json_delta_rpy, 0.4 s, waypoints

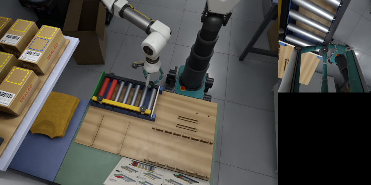R 397 -250 864, 0 0 -100, -99 10 0, 23, tips 0 -18 199, 16 8 199, -16 10 199. Base. Camera 953 -140 1765, -47 -15 -87, -27 96 -2

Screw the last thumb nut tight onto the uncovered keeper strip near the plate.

{"arm": {"position": {"x": 0.0, "y": 0.1, "z": 0.6}, "rotation": {"roll": 0.1, "pitch": -0.1, "yaw": -62.3}, "grip": 0.05, "thumb": {"thumb_x": 0.0, "thumb_y": 13.8, "thumb_z": -4.2}, "index": {"index_x": -20.7, "index_y": -8.5, "index_z": -7.6}, "middle": {"middle_x": 18.6, "middle_y": -13.0, "middle_z": -7.6}}, "base": {"forward": 0.1, "left": -0.2, "turn_left": 0.0}}
